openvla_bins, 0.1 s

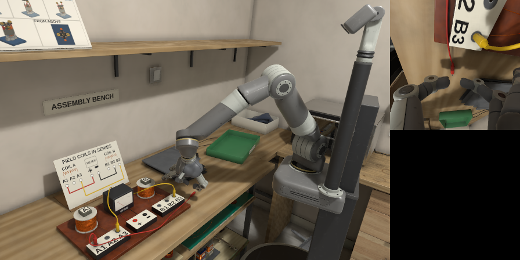R -18 248 1257, 4 75 66, -86 -31 41, 20, tips 0 -23 158, 30 125 157, 0 21 160, -30 124 157. Base. Camera 743, 5 -93 -36

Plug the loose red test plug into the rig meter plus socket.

128 136 132 128 128 128 34 128 128 128 128 128 128 128 128 128 128 128 128 128 128 128
